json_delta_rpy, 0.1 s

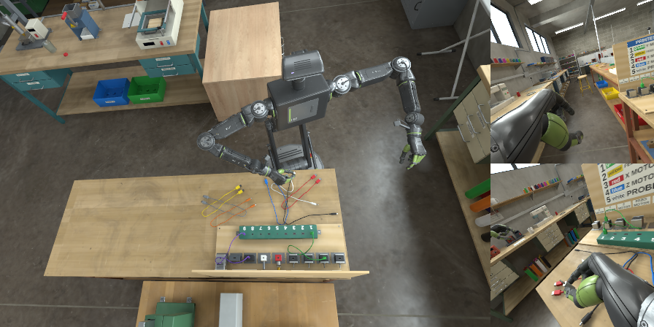R 333 -135 123, -13 86 -49, 99 15 -1, 0, tips 16 37 124, 16 57 126, 7 45 63, -10 43 56, -22 42 51. L 500 381 229, 42 -45 -79, -88 0 -48, 20, tips 14 -22 125, 15 -72 125, 6 -43 74, -10 -40 66, -22 -39 60. Base. Camera 886 -349 1492, -46 -1 -89, 26 96 -15

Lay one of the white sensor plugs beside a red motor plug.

{}
